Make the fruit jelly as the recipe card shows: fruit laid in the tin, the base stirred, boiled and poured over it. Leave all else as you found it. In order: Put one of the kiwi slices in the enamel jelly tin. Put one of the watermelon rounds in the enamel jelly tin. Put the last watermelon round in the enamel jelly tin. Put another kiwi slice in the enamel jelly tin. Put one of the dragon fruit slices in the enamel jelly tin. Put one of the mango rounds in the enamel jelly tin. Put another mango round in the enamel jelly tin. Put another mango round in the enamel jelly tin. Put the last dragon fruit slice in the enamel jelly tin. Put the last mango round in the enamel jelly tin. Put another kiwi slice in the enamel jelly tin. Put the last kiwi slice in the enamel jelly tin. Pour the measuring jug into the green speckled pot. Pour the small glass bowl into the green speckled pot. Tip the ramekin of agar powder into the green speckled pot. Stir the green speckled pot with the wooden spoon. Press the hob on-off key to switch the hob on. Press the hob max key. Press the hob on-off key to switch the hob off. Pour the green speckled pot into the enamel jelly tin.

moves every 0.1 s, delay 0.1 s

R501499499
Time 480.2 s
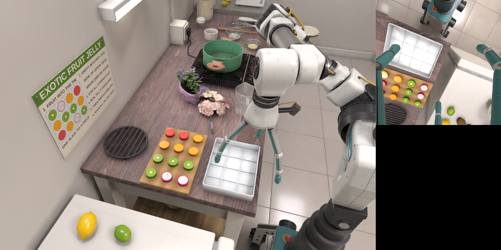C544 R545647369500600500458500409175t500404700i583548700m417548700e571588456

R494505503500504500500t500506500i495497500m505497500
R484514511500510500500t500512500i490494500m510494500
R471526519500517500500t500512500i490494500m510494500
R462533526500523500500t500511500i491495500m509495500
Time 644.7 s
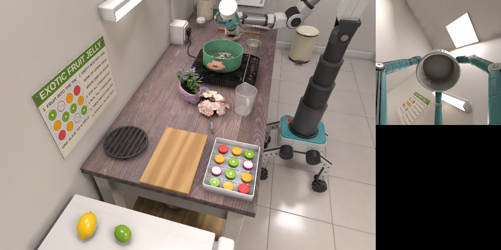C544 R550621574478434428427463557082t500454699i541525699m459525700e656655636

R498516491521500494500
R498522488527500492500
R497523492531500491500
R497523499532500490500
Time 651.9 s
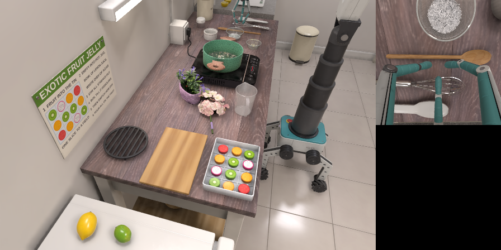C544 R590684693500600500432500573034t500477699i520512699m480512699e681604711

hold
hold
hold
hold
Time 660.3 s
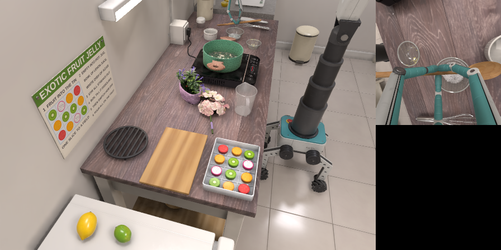C544 R576667651515594469463534587005t500494698i505502699m486508699e654606697

R483467446488514492500e474495482
R483467446487514492500
R482467446487514492500
R483467446487514492500
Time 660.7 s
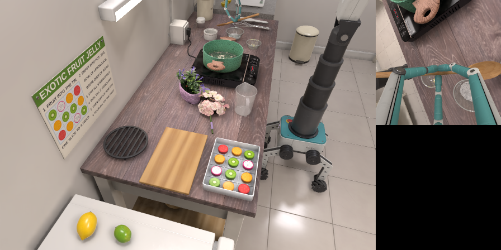C544 R570656631517586453482550585005t500494698i505502699m486508699e645605691

R483467446488514492500
R483467446488514492500
R484468446488514492500
R484468446488514492500
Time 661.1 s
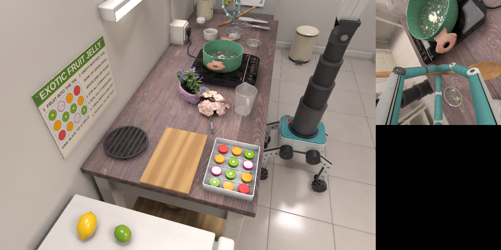C544 R563642609516575436505564577005t500494698i505502699m486508699e638605683

R484469445488514492500
R483470444487514492500
R483475442487514491500e488503481
R483479441486515491500
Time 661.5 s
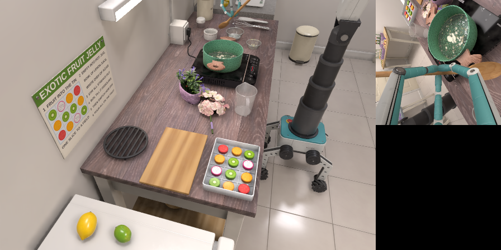C544 R557633591512565425521572566005t500494698i505502699m486508699e633606676

R483486440486516491500
R483493438486516491500
R483502438486516491500
R483511438487516491500
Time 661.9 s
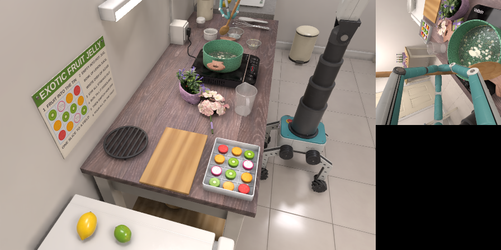C544 R550629570504551414541578547005t500494698i505502699m486508699e630611668

R485523442487515491500i489497496
R487531449489513493500
R491537465492509495500
R496536481496505498500
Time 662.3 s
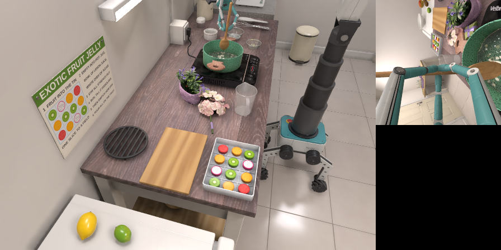C544 R544638551494538408555578529005t500494698i505502699m486508699e631621658

R499526494
hold
hold
hold
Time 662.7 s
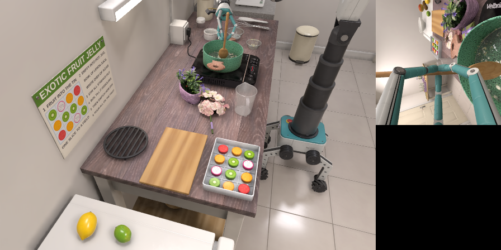C544 R544645550493537407555579527005t500494698i505502699m486508699e632625656

hold
hold
hold
hold
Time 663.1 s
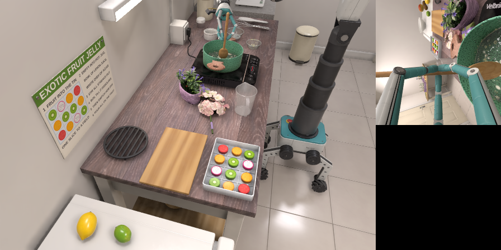C544 R544645550493537408555579527005t500494698i505502699m486508699e632625657

R501499498
Ri489498497
hold
hold
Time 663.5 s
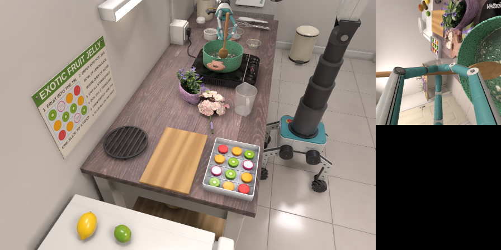C544 R544645550493537408555579527005t500494698i505502699m486508699e632625657

hold
hold
hold
hold
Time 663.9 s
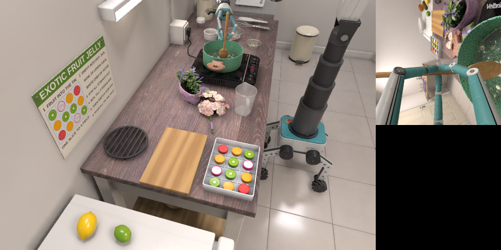C544 R544645550493537408555579527005t500494698i505502699m486508699e632625656

hold
hold
hold
hold
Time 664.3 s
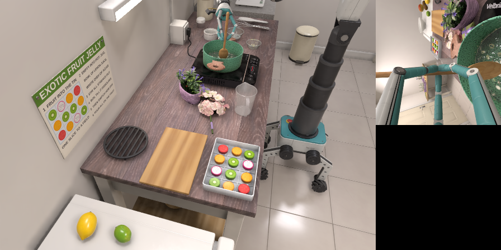C544 R544645550493537408555579527005t500494698i505502699m486508699e632625656

hold
hold
hold
hold
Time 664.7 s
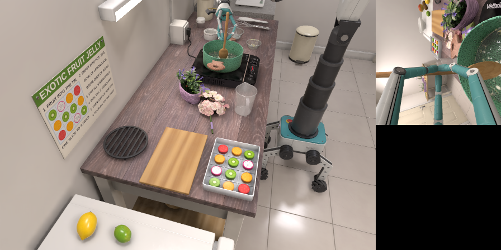C544 R544645550493537408555579527005t500494698i505502699m486508699e632625656

hold
hold
hold
hold
